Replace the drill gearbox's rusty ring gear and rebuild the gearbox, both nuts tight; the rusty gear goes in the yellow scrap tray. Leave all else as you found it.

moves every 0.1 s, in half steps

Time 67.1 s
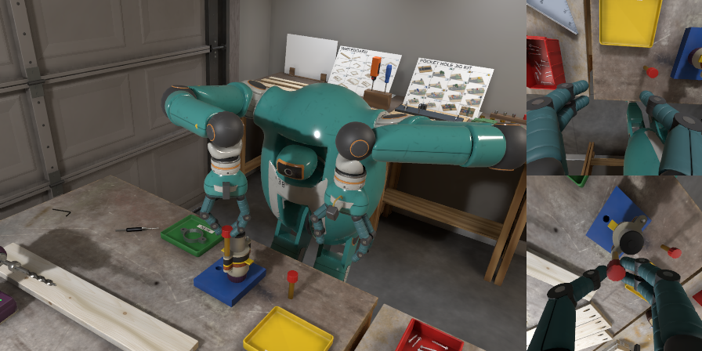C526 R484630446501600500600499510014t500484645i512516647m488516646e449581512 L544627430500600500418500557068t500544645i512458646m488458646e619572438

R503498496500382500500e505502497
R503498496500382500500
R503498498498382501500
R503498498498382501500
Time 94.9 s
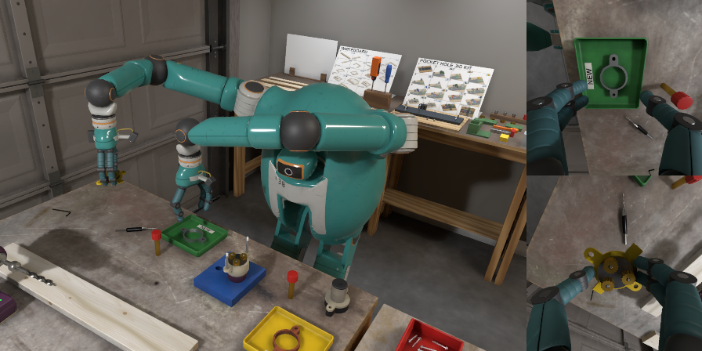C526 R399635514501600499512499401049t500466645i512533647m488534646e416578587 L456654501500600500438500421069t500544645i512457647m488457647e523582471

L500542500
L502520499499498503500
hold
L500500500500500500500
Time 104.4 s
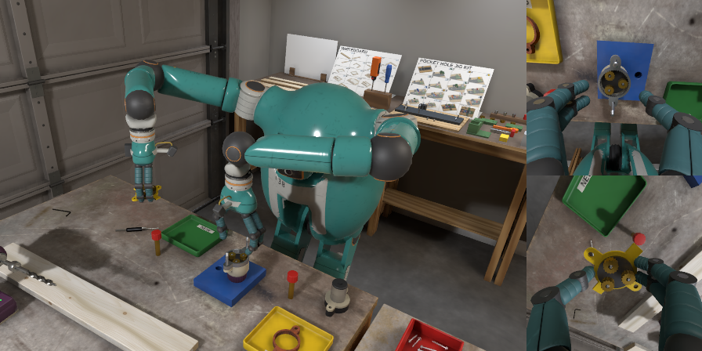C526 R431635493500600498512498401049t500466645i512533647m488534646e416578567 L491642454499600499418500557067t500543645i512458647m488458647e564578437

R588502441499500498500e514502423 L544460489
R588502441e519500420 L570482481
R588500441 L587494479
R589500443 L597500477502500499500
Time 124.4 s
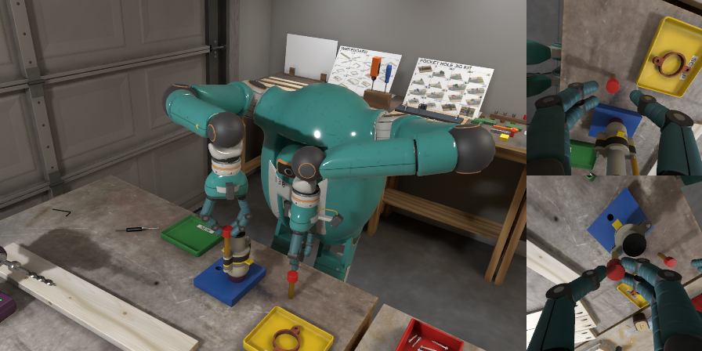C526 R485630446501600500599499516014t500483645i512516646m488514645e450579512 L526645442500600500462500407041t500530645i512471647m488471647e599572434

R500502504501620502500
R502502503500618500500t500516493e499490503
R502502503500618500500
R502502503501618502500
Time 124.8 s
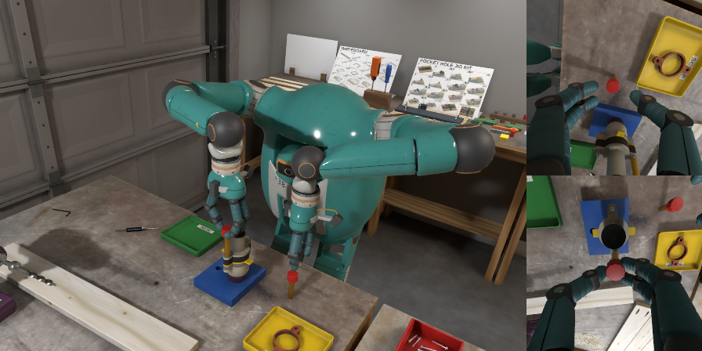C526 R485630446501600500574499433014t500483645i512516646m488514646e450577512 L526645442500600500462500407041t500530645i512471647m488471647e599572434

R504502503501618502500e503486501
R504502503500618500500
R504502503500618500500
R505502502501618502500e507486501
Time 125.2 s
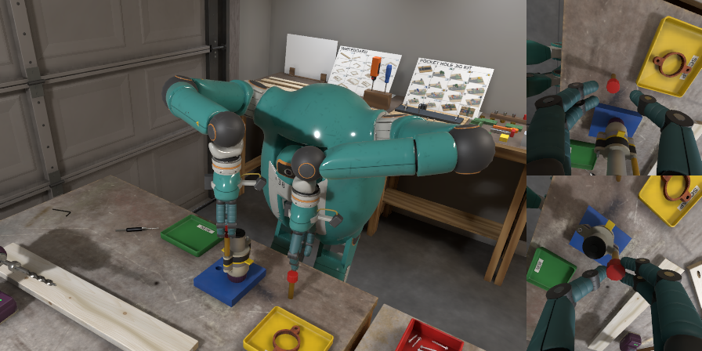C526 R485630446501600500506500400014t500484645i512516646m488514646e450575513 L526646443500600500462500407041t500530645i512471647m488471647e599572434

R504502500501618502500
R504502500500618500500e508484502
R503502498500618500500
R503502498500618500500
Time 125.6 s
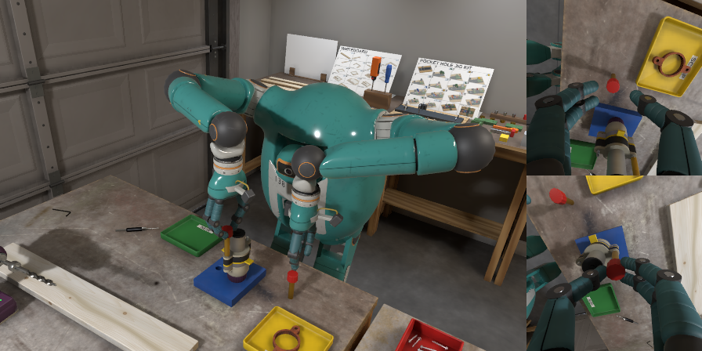C526 R485630446500600500419500442014t500484645i512516646m488514646e452571513 L526645443499600500462499407041t500530645i512471647m488471647e599571434

R503502498500618500500e507484501
R503502496500616500500 L500500500
R501502497500616500500
R501502497500614500500e510482501
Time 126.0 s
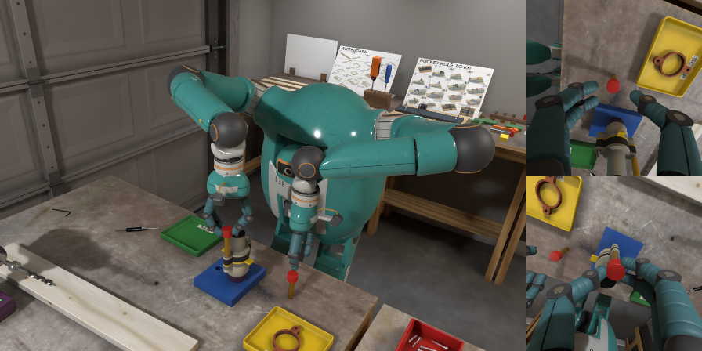C526 R486630446500600500403500526014t500484645i512516646m488514646e453568513 L526645443500600500462500407041t500530645i512471647m488471647e599572434

R499502498500594500500
R499502498500568500500t500512495i500489496m500493497
R499502498500536500500t500504499i500496499m500497499
R499502498500506500500t500499500i500501500m500501500
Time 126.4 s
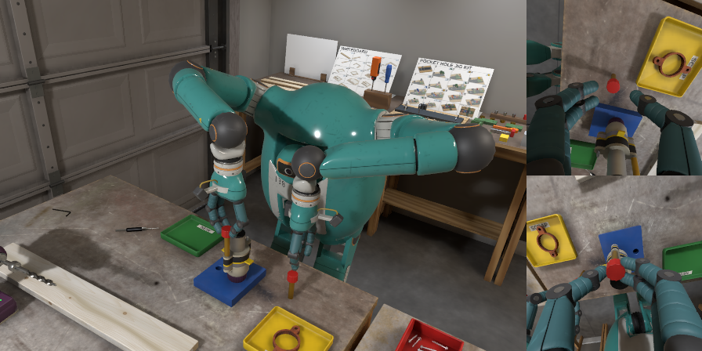C526 R486630446501600501430500571015t500483645i512516646m488514646e455566513 L526645443500600500462500407041t500530645i512471647m488471647e599572434

R500502500500470500500t500498500i500502500m500502500
R500502500500436500500t500497500i500503500m500503500
R500502500499408498500t500496500i500504500m500504500e493510499
R500500500499392498500
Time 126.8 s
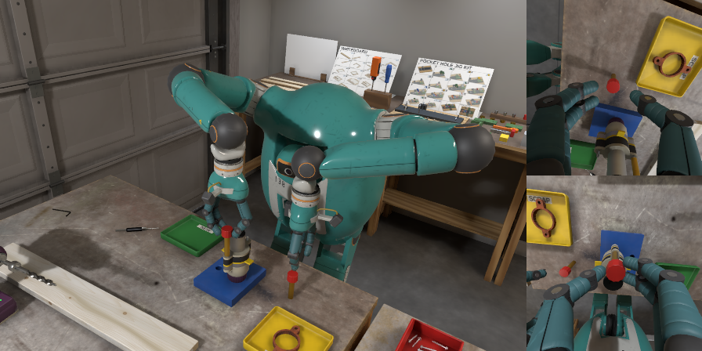C526 R486631446501600501407500536022t500480645i512520646m488518646e454567513 L526645443500600500462500407041t500530645i512471647m488471647e599572434

R501498502500384500500i500502500m500503500
R499500503500382500500m500502500
R498500501499382498500t500499500i500501500m500502500e493512499
R498500501499384498500m500502500
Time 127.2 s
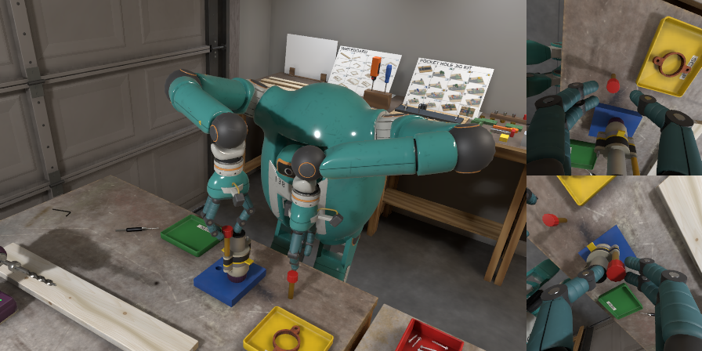C526 R485630446501600500413501450026t500477645i512522646m488521646e452571513 L526645443500600500462500407041t500530645i512471647m488471647e599572434

R499500503500384500500t500499500
R498502501500382500500
R500500500502382499500i500501500e496512497
R497500499502382499500
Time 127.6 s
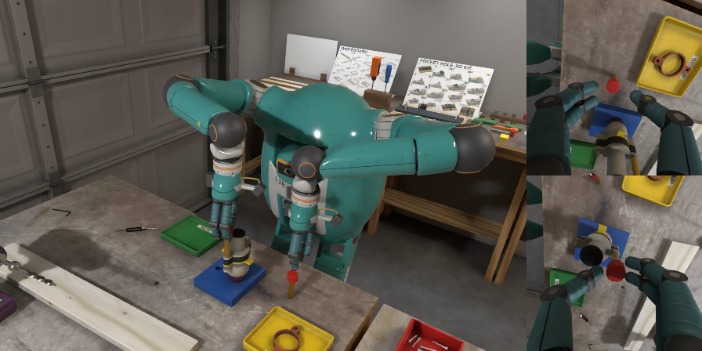C526 R485630447501600500484501401028t500477645i512522646m488522646e450574513 L526645443500600500462500407041t500530645i512471647m488471647e599572434

R497500499500382500500
R497498499499382498500e498508501
R500500500500382500500
R499500498500382500500
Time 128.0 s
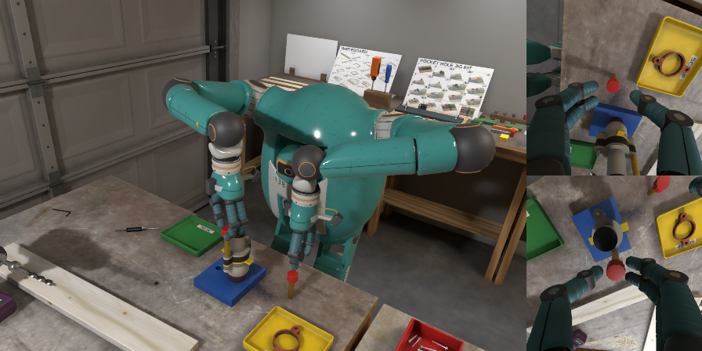C526 R485630446500600500566500425029t500477645i512523646m488522646e450577513 L526645443499600500462499407041t500530645i512471647m488471647e599572434

R499504498500382500500
R498500497500382500500e499506498
R501500497500382500500
R501500497500382500500
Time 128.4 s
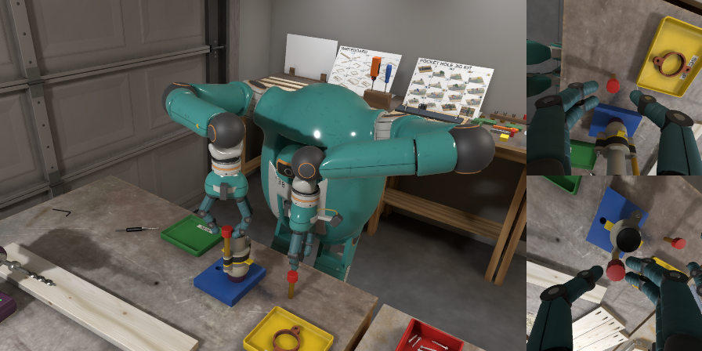C526 R485630446500600500600500505029t500477645i512523646m488522646e450579512 L526645443500600500462500407041t500530645i512471647m488471647e599572434

R501500497502382499500e502510499
R502500499502384499500
R502500499499382498500
R502500499499382498500e500504500
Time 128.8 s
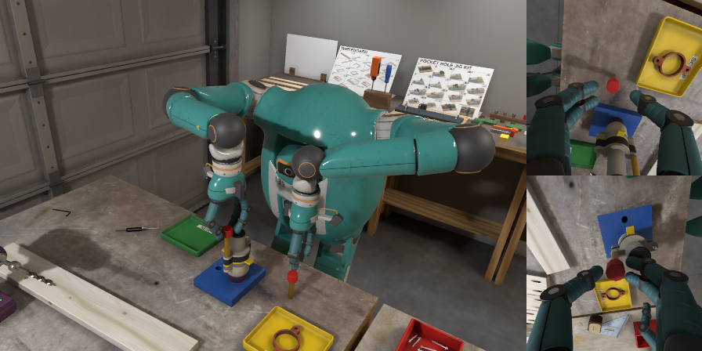C526 R485630446501600501560499580029t500477645i512523646m488522646e450582511 L526645443500600500462500407041t500530645i512471647m488471647e599572434

R500500500500382500500
R502500499500384500500t500503500i500496500m500497500
R502502499500400500500t500504500
R502500499500422500500t500504500i500496500m500497500e498500501
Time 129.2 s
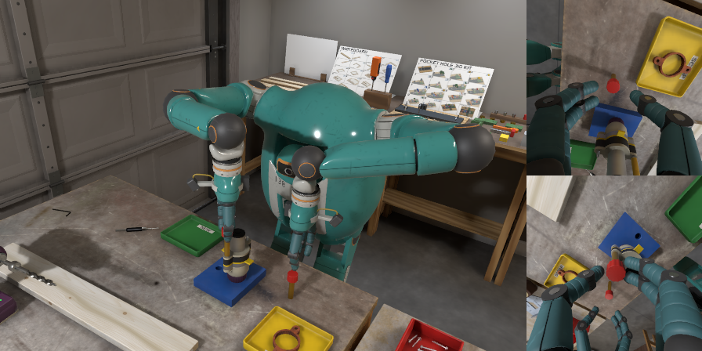C526 R485630445501600501481499598024t500479645i512521646m488520646e450583511 L526645443500600500462500407041t500530645i512471647m488471647e599572434

R501500502500454500500t500504500i500496500m500497500
Rt500504500i500496500m500497500
Rt500504500i500496500m500497500
Rt500499500i500501500m500496501
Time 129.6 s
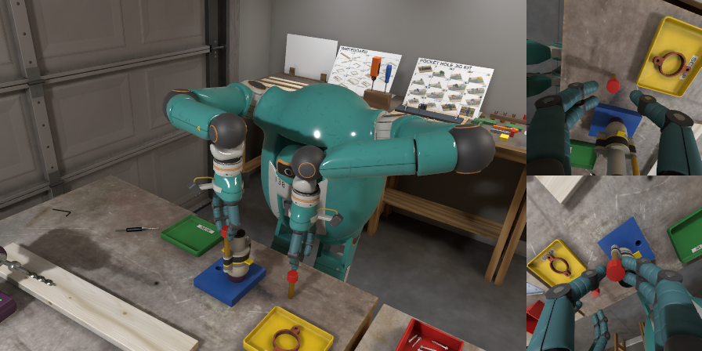C526 R485630446500600501461500592018t500482646i512518647m488518646e450583511 L526645443500600500462500407041t500530645i512471647m488471647e599572434

R500500500500506500500t500504499i500497499m500499500
R500500500500532500500t500511496i500491497m500494498
R499500498500562500500t500515494i500489496m500491496
R497500499500590500500
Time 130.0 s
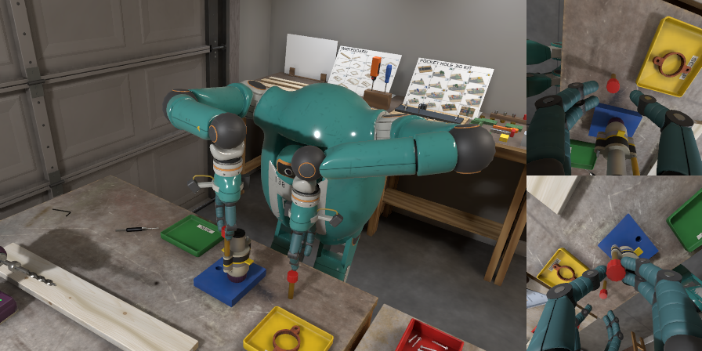C526 R485630445501600501484499599015t500484645i512517646m488516646e450583511 L526645443500600500462500407041t500530645i512471647m488471647e599572434

R498500501500610500500i500489497m500491497e499490503
R498500501500616500500t500513495m500491497
R498500501501618502500t500515494i500488496m500490496
R499500503501618502500i500487495e499490503
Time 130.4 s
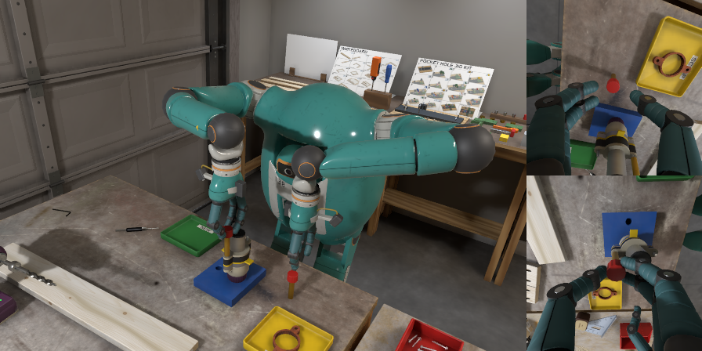C526 R485631446501600501564499577015t500484645i512516647m488516646e450581511 L526645443500600500462500407041t500530645i512471647m488471647e599572434

R499500503500616500500t500517493i500486495m500488496
R499500503500618500500t500518492m500488495
R499500503501618502500i500485494m500487495e500490504
R501500502501616502500
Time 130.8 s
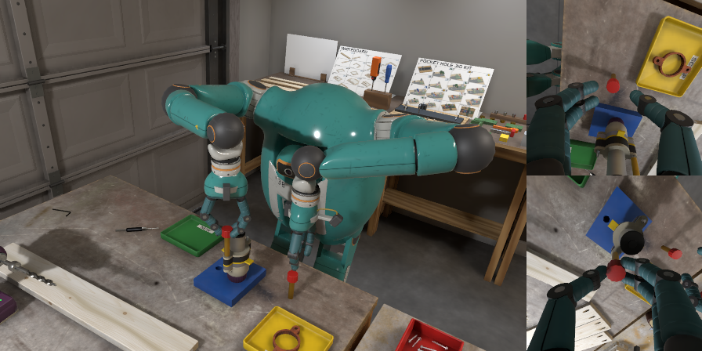C526 R484631446501600501600499499014t500484645i512516646m488516646e450579512 L526645443500600500462500407041t500530645i512471647m488471647e599572434

R502500503500618500500
R502500503498618501500e499486503
R503500501501620502500
R503500501500618500500
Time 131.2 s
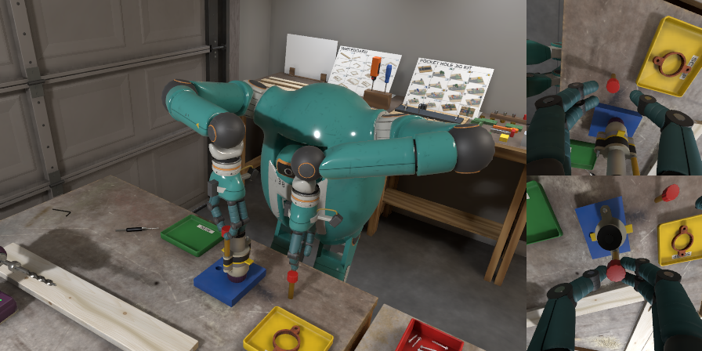C526 R485631446500600500570500429014t500484645i512516646m488516646e450577512 L526645443500600500462500407041t500530645i512471647m488471647e599572434

R503500501500618500500e502486503
R503500501500616500500
R503500501501618502500
R503500501501618502500e505486502
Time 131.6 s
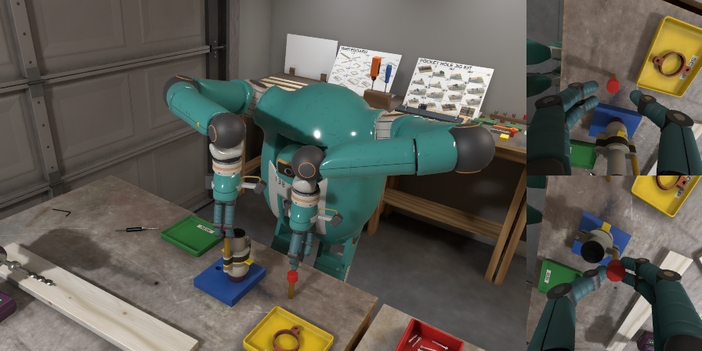C526 R485631447501600501478501402014t500484645i512516646m488516646e451575513 L526645443500600500462500407041t500530645i512471647m488471647e599572434

R503500498500618500500
R502500499500618500500
R502500499501616502500e507482501
R501500497501618502500
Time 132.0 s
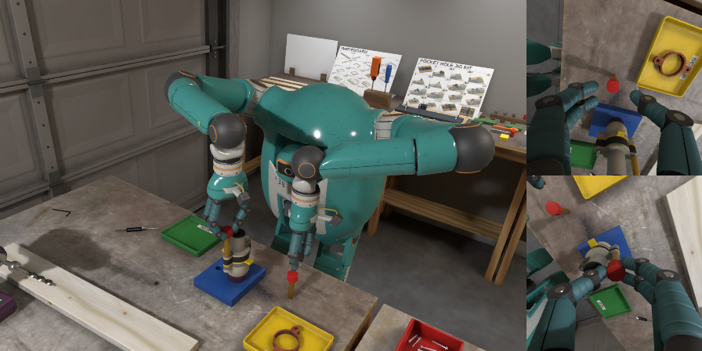C526 R485631446501600501410501455014t500484645i512516646m488515646e452571513 L526645443500600500462500407041t500530645i512471647m488471647e599572434

R501500497501618502500
R499500498498618501500e508482502
R499502498498616501500
R499502498500600500500
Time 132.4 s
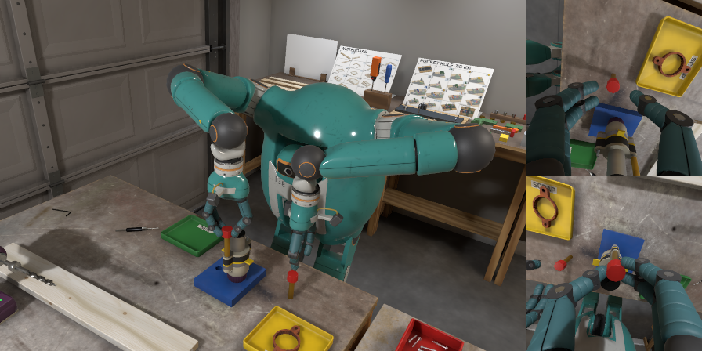C526 R486631446501600500409501541014t500484645i512516646m488515646e454568513 L526645443499600500462500407041t500530645i512471647m488471647e599572434

R499500498502578499500t500514494i500489496m500491496
R500500500501544502500t500505498i500496499m500497499
R500500500500508500500t500499500i500501500m500501500e503492501
R501502502500470500500t500498500i500502500m500502500
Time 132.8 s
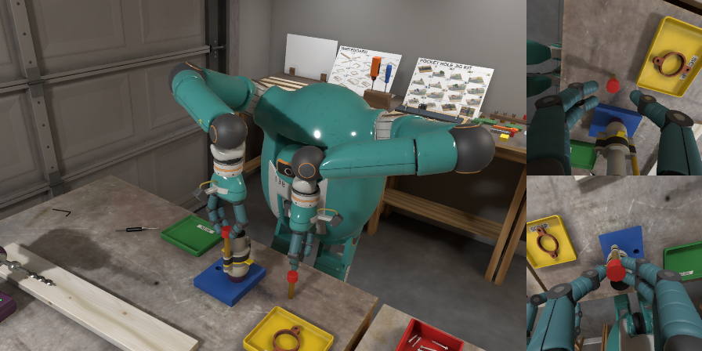C526 R485631446501600500429500570016t500483645i512517646m488517646e454566513 L526645443500600500462500407041t500530645i512471647m488471647e599572434

R501502502500438500500t500497500i500503500m500503500
R501500502500410500500t500496500i500504500m500504500
R500500500499390498500t500495500i500504500m500505500e493514499
R498500501499384498500
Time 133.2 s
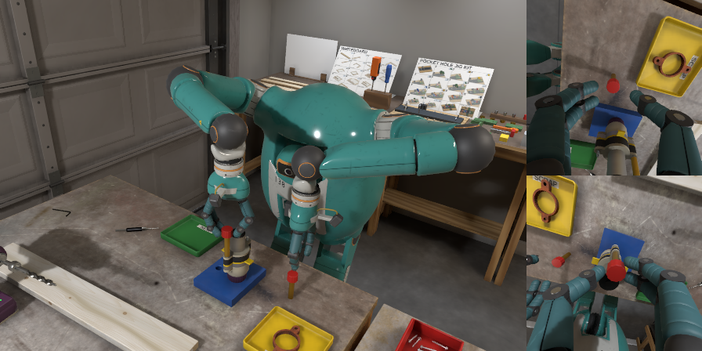C526 R486631446501600500401501514025t500478645i512521647m488521646e453569513 L526645443500600500462500407041t500530645i512471647m488471647e599572434

R499498503500384500500m500502501
R499500503500384500500
R500500500500382500500e495512498
R498500501500382500500
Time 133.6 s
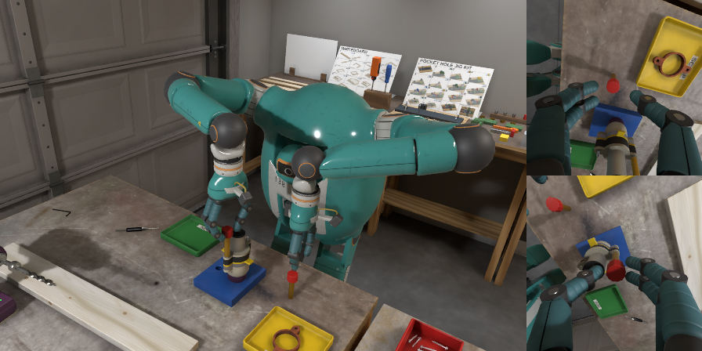C526 R485631446500600500426500433029t500476645i512523647m488523647e451572513 L526645443500600500462500407041t500530645i512471647m488471647e599572434

R498500501502382499500
R498500501502384499500e497512499
R498500501499382498500
R498500501499382498500
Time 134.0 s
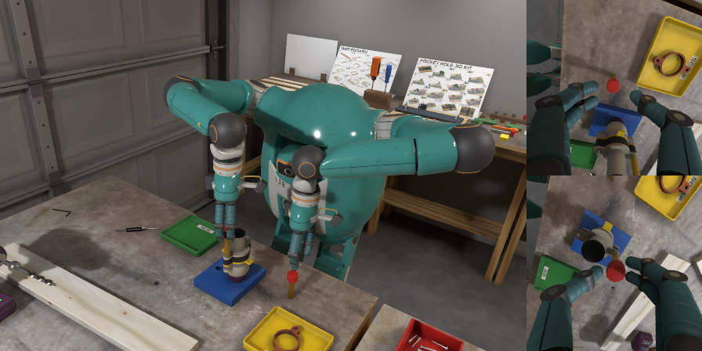C526 R485631447500600501495501400029t500476645i512523647m488523647e450575513 L526645443499600500462500407041t500530645i512471647m488471647e599572434

R497502499500382500500e499510498
R499500498500382500500
R499500498500382500500
R499502498500382500500e500510496
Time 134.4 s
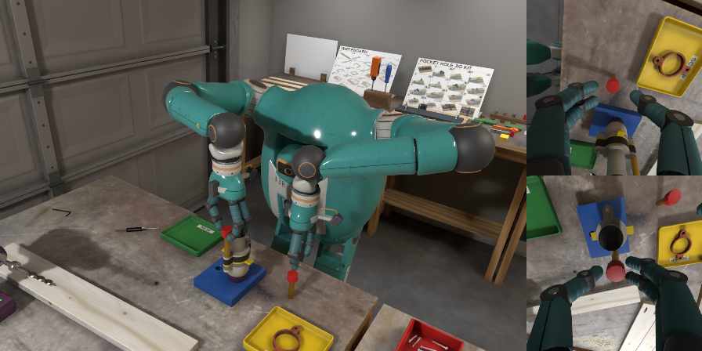C526 R485631446501600500581500442029t500476645i512523647m488523647e450578512 L526645443500600500462500407041t500530645i512471647m488471647e599572434

R498500497500382500500
R498498497500382500500
R501500497500382500500e501508497
R502500499500382500500
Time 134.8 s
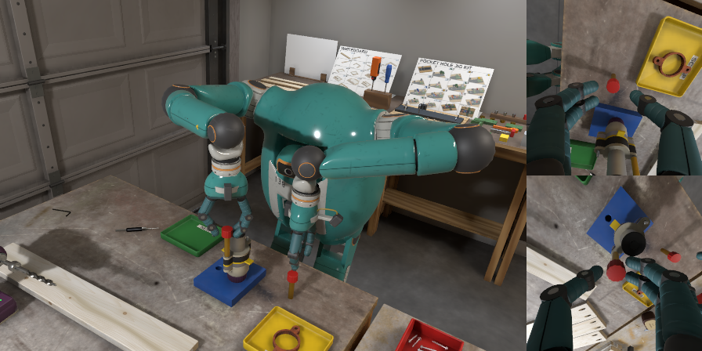C526 R484631446500600500596500527029t500476645i512523647m488523647e450580512 L526645443500600500462500407041t500530645i512471647m488471647e599572434

R502500499500382500500
R502500499502382499500e503506498
R502500499502382499500
R502500499500382500500
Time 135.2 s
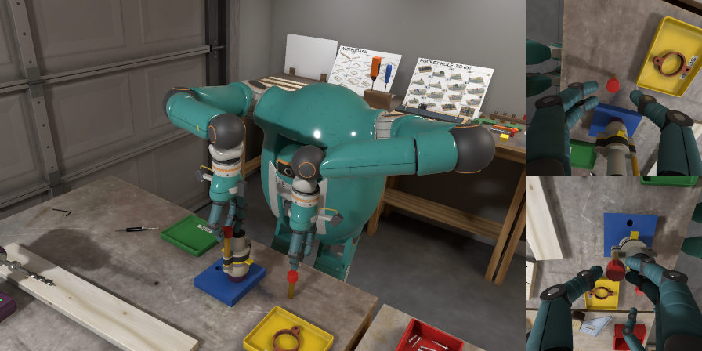C526 R485631446500600501550499587029t500476645i512523647m488523647e450582511 L526645443499600500462500407041t500530645i512471647m488471647e599572434

R502502499499386498500t500504500i500496500m500495500e499506498
R502500499499400498500i500495500m500494500
R502498499500422500500t500504500i500495500m500494500
R503500501500456500500t500504500i500495500m500495500
